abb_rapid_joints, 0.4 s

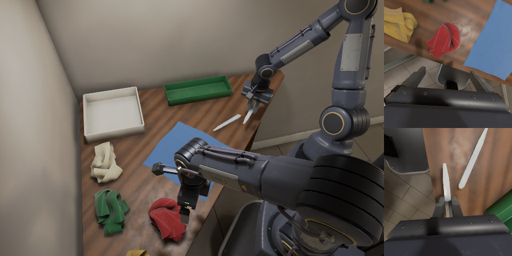R joints 34 25 25 123 -48 41 -62, 361 -284 57, 0 0 -100, 100 0 0, 17. L joints -20 10 -19 119 -21 53 29, 360 234 161, 0 0 -100, 26 -97 0, 110. Torso joints 461. Base. Camera 223 521 889, 28 -55 -78, -86 -50 4
T_ROB_R: MoveAbsJ [33.9,24.5,25.0,122.7,-48.4,41.4,-62.5], vmax, fine, tool0;
T_ROB_R: g_MoveTo 16.8;
T_ROB_L: MoveAbsJ [-19.9,10.5,-18.9,119.4,-21.0,53.3,29.1], vmax, fine, tool0;
T_ROB_L: g_MoveTo 110.0;
Set_torso [461.3];
Set_base [0.0,0.0,0.0];

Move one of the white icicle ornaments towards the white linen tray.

T_ROB_R: MoveAbsJ [20.9,28.8,26.4,120.9,-48.5,45.4,-48.8], vmax, fine, tool0;
T_ROB_R: g_MoveTo 15.6;
Set_base [0.1,0.2,0.0];
